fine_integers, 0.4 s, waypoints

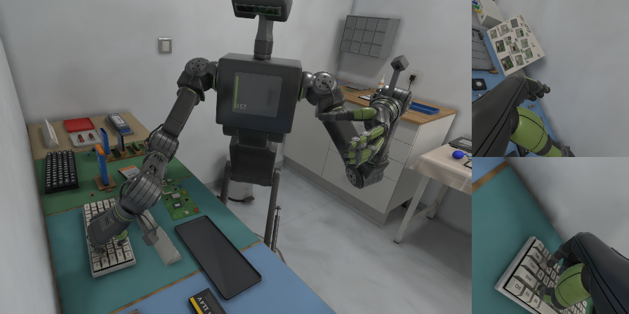R 579 -297 53, -39 -19 -90, 64 -76 -11, 18, tips 15 24 125, 15 70 126, 6 44 74, -10 40 66, -22 39 59. L 524 201 433, 33 -93 -17, -92 -35 14, 96, tips 15 12 123, 21 -106 124, 4 -106 125, -13 -107 122, -28 -104 102. Base. Camera 1076 79 633, -88 -12 -46, -17 98 8
57874,-29685,5311,28322,10649,-6823,1766,1485,2432,12451,1529,6999,12594,640,4395,7372,-984,4037,6574,-2155,3878,5945,52403,20117,43304,16529,-9939,12523,9600,1505,1198,12309,2112,-10565,12424,395,-10618,12530,-1256,-10691,12154,-2815,-10437,10222,0,0,0

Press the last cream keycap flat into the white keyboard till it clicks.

57877,-29567,4855,28322,10649,-6821,1785,1478,2444,12451,1523,6967,12592,634,4412,7309,-989,4035,6587,-2131,3881,5949,52403,20115,43303,16524,-9951,12532,9600,1503,1195,12310,2112,-10562,12425,395,-10616,12531,-1257,-10692,12153,-2816,-10436,10223,25,44,3
